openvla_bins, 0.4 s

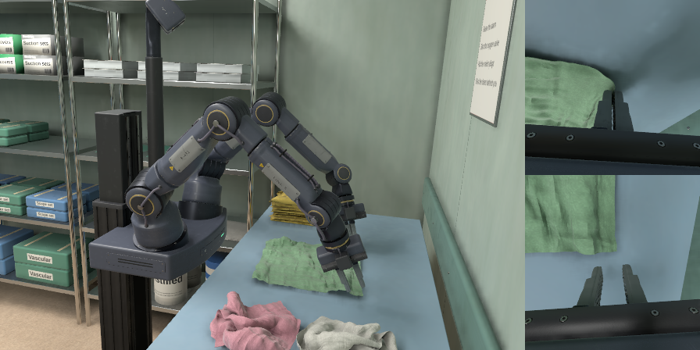R 229 272 1091, 39 86 32, 92 -35 -18, 26. L 289 219 1393, 18 97 -15, 98 -17 10, 2. Base. Camera 1409, 3 -97 -24

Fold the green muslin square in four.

129 125 130 136 170 165 67 128 128 128 128 128 128 8 128 128 128
